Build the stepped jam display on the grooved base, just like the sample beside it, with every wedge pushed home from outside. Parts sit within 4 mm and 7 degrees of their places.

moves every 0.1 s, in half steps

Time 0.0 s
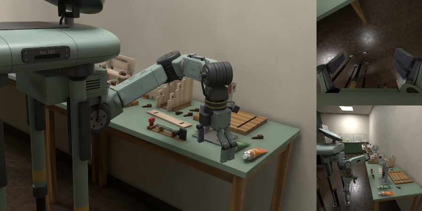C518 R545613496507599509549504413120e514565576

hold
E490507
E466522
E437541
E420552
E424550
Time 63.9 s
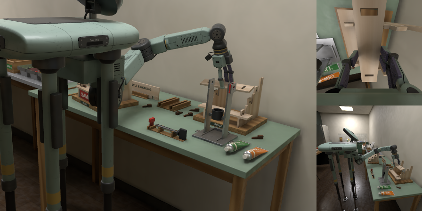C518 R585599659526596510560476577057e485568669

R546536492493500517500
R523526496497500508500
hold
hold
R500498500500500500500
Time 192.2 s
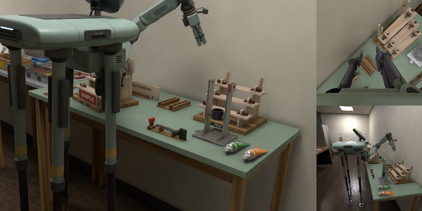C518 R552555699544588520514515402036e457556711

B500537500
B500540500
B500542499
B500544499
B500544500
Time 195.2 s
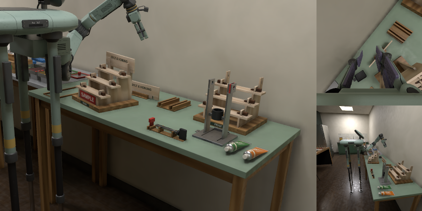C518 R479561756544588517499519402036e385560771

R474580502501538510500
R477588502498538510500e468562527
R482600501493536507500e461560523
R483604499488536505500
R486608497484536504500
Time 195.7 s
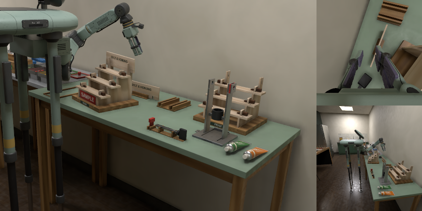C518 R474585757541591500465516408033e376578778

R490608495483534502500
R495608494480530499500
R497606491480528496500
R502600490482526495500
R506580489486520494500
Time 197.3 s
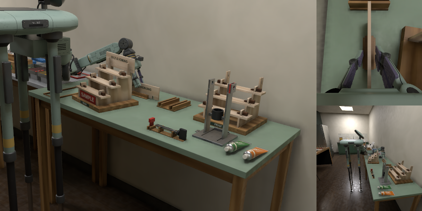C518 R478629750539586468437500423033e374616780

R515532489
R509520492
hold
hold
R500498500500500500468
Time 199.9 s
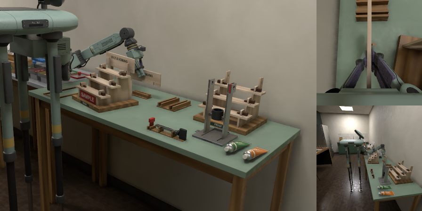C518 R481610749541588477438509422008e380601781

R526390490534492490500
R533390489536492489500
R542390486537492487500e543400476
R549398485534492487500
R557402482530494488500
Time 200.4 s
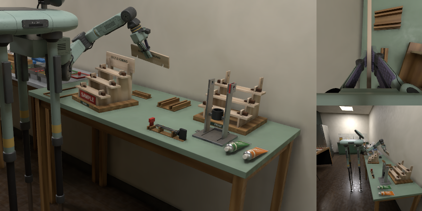C518 R491582745550586509446539425008e390574776

R564404481525496488500
R574410483519498488500
R578420485512500489500e565454456
R578436485505502490500e578486463
R571454489499504493500e573502470
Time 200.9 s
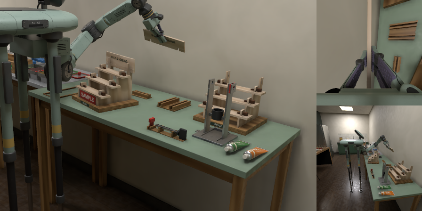C518 R510560741557580521451553431008e408559764

R546476493
hold
R500500500
hold
hold
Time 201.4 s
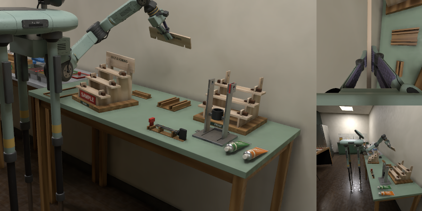C518 R516557740559579520451554431008e413559762

hold
hold
B500496500
B499491500
B499486500
B499482500
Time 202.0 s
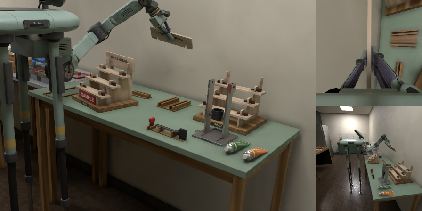C518 R518557738558579520451553431008e416560760

B499477500
B498473500
B497469500
B497465501
B498464501
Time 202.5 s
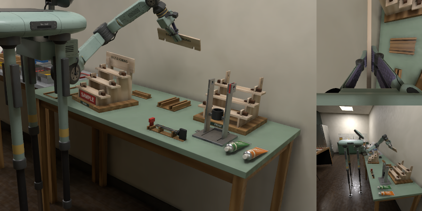C518 R528557727558579520451553431008e426559750

B498461500
B497458500
B496456500
B497456500
B497455500
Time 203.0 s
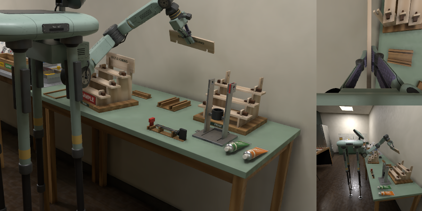C518 R545557712558579520451554431008e442559735

B497455501
B497455501
B497456500
B497459500
B497461500
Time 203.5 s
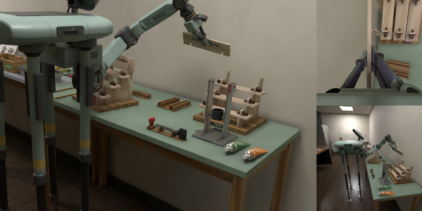C518 R560557698558579520451553431008e459559719

B497463501
B497465500
B498469500
B498473500
B499477500
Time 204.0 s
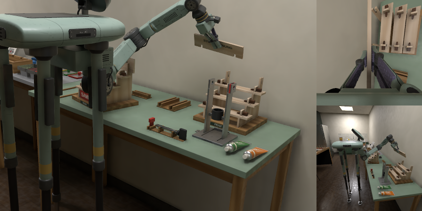C518 R574557685558579520451553431008e472559707

B499481500
B499486500
B499491500
B500496500
hold
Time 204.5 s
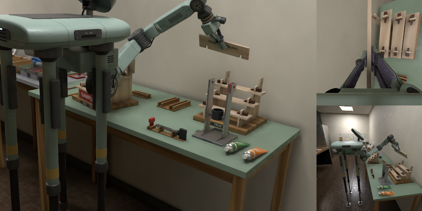C518 R579557680558579520451553431008e477559702

hold
hold
hold
R528492496494502500500
R560484494489504500500
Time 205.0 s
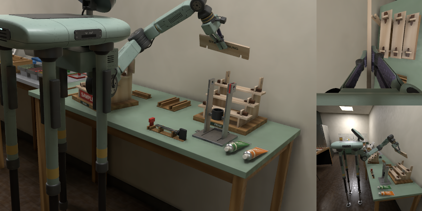C518 R581556680559579518451552430008e478559701

R580490492483508502500
R587502494477510502500
R586526497473510503500
R578548499474508505500
R561568501477508505500
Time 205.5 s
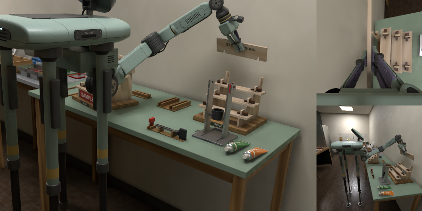C518 R602560679556583497443535425008e496562691

R542580502481506503500
R522576504489504502500
R510564502493502501500
R503538500
hold
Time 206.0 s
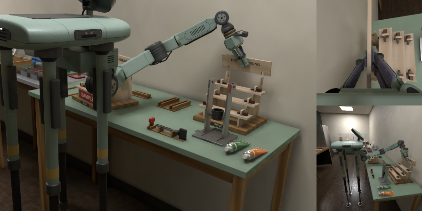C518 R609577679554583487440526424008e499573694

hold
hold
hold
R500506500
R500512500500502500500
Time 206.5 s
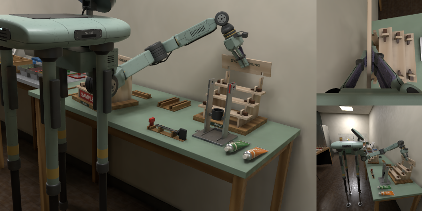C518 R608578679553583487440526424008e499573694

R499516501
R499516501
R500520500
R500522500
R500520500
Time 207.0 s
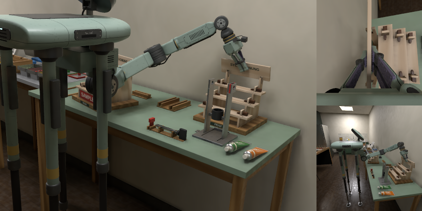C518 R608583680553583486440526425008e498576696

R499512499
R497506497e500512503
R497504497499500501500
R500504500488500508500
R503506503480500516500
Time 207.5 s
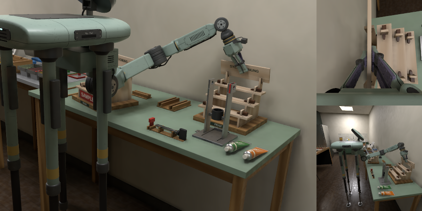C518 R608585679550584482439520423008e498578696

R505510506475500520500
R505514506475500520500
R503520503482500513500
R501524501493500507500
R500524500
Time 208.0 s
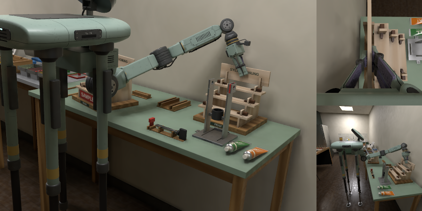C518 R609590680539586468437500422008e505578689

R500518500
R500510500
hold
hold
R500502500500500500512
hold
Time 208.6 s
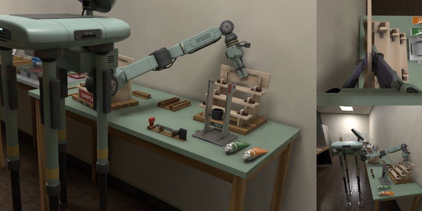C518 R609591680539586469437500422009e505580690

hold
hold
hold
hold
R494484505
R481458515
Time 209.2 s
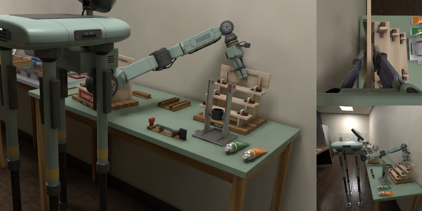C518 R609591681539586469437500422020e505579690

R469434520500500500510
R465424516
R465418497500500500537
R463410474
R463408460500500500540
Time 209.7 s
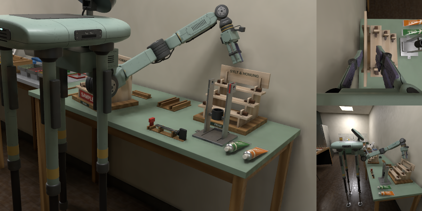C518 R600571682540586469437500422041e501568688

R469418460500500500540
R479442471
R489474485
hold
R501502501
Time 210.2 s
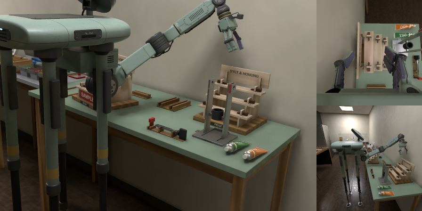C518 R595558675540586469438501422081e500561685

hold
hold
hold
hold
hold
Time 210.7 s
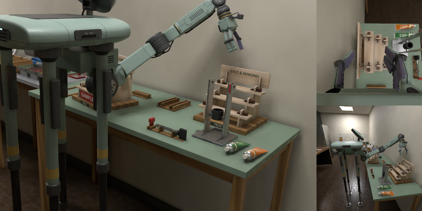C518 R595558676540586469437500422080e500561685

hold
hold
hold
hold
hold
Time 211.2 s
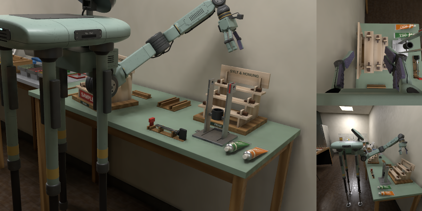C518 R595558676540586469437500422080e500561685

done
